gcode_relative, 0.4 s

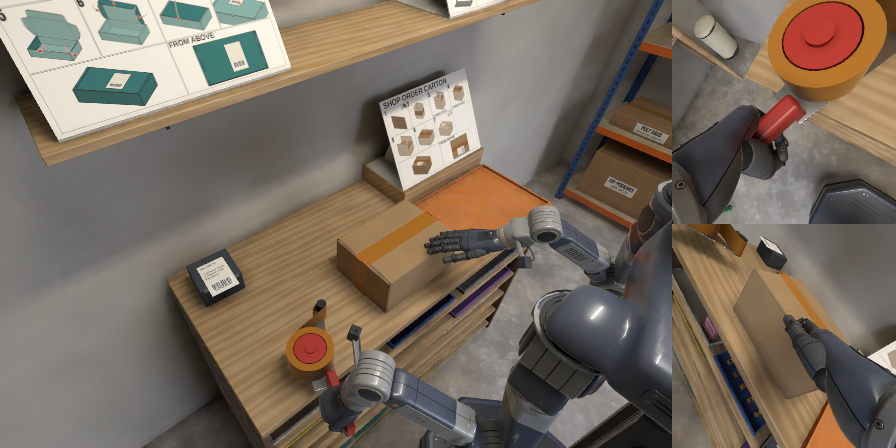R 385 -41 108, 12 7 -99, 84 53 14, 30, tips 56 104 74, 27 143 97, 4 154 102, -18 144 98, -40 124 84. L 317 413 37, -9 -37 -92, -49 -79 37, 0, tips 10 -51 114, 19 -34 98, 5 -35 71, -10 -30 68, -18 -28 77. Base. Camera 74 648 932, 55 -45 -70, -63 -78 0

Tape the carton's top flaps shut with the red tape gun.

T1 G91 G1 X0.0 Y0.0 Z0.0 A0.0 B0.0 C0.0 S14.3
T2 G91 G1 X0.3 Y0.5 Z-7.6 A0.4 B-0.2 C0.0 S0.0
